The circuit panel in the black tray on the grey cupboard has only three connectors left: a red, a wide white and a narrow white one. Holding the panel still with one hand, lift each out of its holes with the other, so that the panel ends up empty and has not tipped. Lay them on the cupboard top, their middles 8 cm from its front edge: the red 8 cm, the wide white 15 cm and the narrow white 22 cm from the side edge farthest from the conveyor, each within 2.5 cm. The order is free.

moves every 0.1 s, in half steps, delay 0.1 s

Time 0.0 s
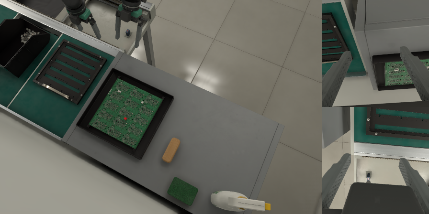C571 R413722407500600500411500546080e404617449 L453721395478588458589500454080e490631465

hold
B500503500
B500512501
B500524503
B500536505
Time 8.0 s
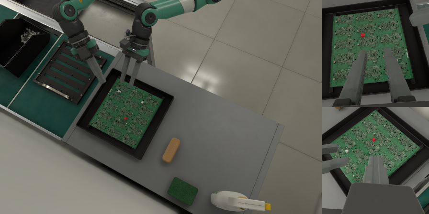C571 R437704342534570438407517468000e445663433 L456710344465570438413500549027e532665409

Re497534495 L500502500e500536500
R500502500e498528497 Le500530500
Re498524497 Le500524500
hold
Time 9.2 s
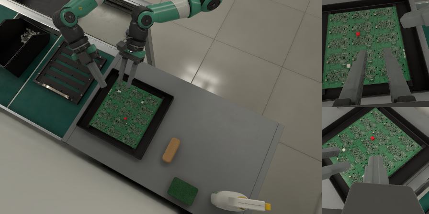C571 R437711340537569438408518465000e444670431 L452715344466570437412500548027e530673408

R490596476499492498500 L450574508502496499500
R494582483 L465566505
R495566489 L479554504
R498540497500498500500 L492534503
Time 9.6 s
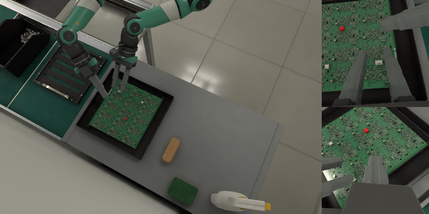C571 R435725336541568439410519461000e439666424 L445726345467570437411500546027e521669406

Re495500492
R498508501
R500504500
hold
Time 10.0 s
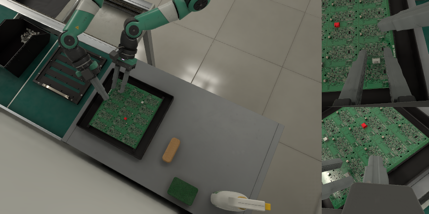C571 R435729336541568439410519461000e438664422 L444729345467571437411500546027e519669405

hold
hold
R501518497502496503500 L500510500
R502532496503494505500 L499518498
R502538496504494507500 L499524498
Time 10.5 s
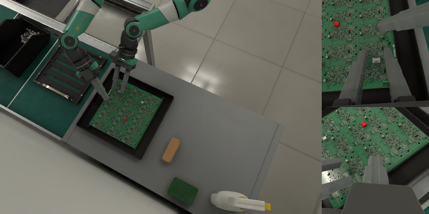C571 R435730336541569440410519460000e437664421 L444730345467571437411500546027e519669405

R501532497 L502524499
R500522500 L500522500
L500518500
hold
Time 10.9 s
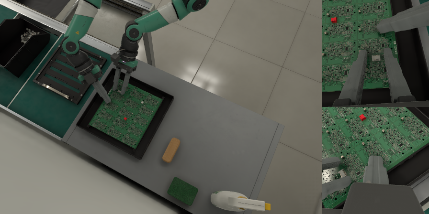C571 R435735335541570442411518458000e435661417 L444734345467571437411500546027e518669405

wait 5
L500502500
hold
hold
hold
L500502500500500500482
hold
hold
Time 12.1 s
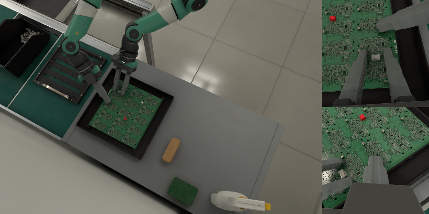C571 R435735335541570442411517458000e435660416 L444735345467571437411500546027e517668405

hold
L501502502500500500494
hold
hold
hold
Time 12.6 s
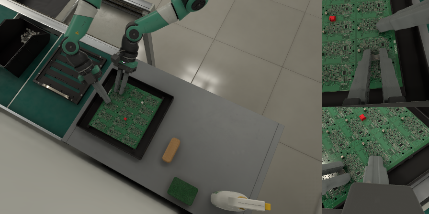C571 R435735335541570442411517458000e435660416 L444735345467570437411500546013e517668405

hold
L501500502
L501496502
L501492502
L500486500
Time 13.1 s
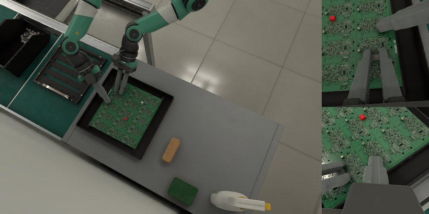C571 R435735335541570442411518458000e435660416 L444734345467570437411500546013e517668405

L500484500500500500504
L500484500
hold
hold
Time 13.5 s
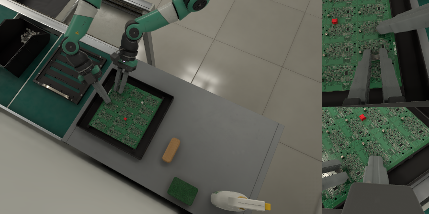C571 R435735335541570442411517458000e435660416 L444732345467570437411500546013e518669405

hold
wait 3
L512480497500496500500
L530462491500492500500
L564450481500486500500
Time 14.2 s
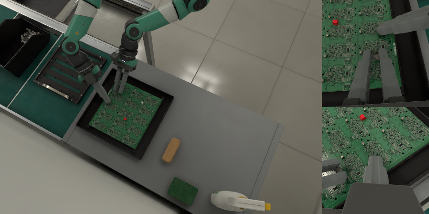C571 R435735335541570442411517458000e435660416 L444731345467570437411500546013e519669405

L595452471500478500500
L621466464500472500500
R501506502500500500500 L637480459500468500500
L645492456499466498500
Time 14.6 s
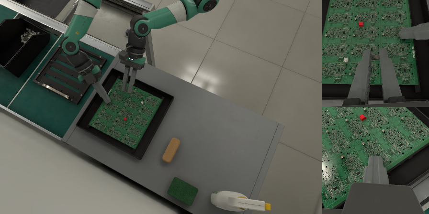C571 R435735335541570442411517458000e435660416 L457724341473571434407499537013e528673407

L649498456499466498500
L651500455499464498500
L652500456499464498500
L651500455499464498500
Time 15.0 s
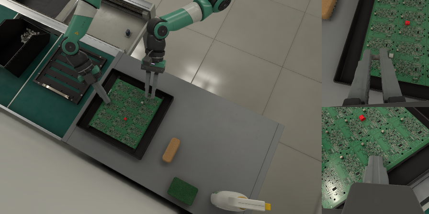C571 R435735335541570441411517458000e435660416 L480723334486571431402499520013e539676410

L649502456499466498500
L649502456499466498500
L649502456499466498500
L651500455498464501500
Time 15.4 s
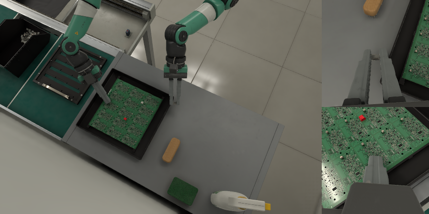C571 R435735334541570441411517458000e435660416 L504723327499571429400500501013e547677413

L651500455500464500500
L650500457499464498500
L650500457499466498500
L648502457499466498500
